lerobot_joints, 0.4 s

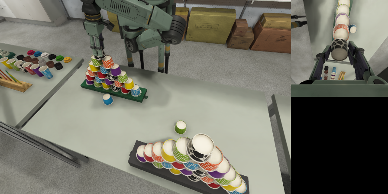R joints -63 116 42 117 -140 -104 3, 491 -78 1130, 3 -15 -99, 98 17 0, 50. Torso joints 608. Base. Camera 994 374 1517, -57 -26 -78, -33 94 -7
{"j1.pos": -63.0, "j2.pos": 116.4, "j3.pos": 42.2, "j4.pos": 117.4, "j5.pos": -139.7, "j6.pos": -103.9, "j7.pos": 3.1, "grip.pos": 42, "t1.pos": 607.8, "forward.pos": 0.0, "left.pos": 0.0, "turn_left.pos": 0.0}

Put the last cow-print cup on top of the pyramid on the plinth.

{"j1.pos": -63.2, "j2.pos": 115.3, "j3.pos": 42.9, "j4.pos": 119.1, "j5.pos": -138.9, "j6.pos": -103.1, "j7.pos": 2.8, "grip.pos": 52, "t1.pos": 607.8, "forward.pos": 0.0, "left.pos": 0.0, "turn_left.pos": 0.0}
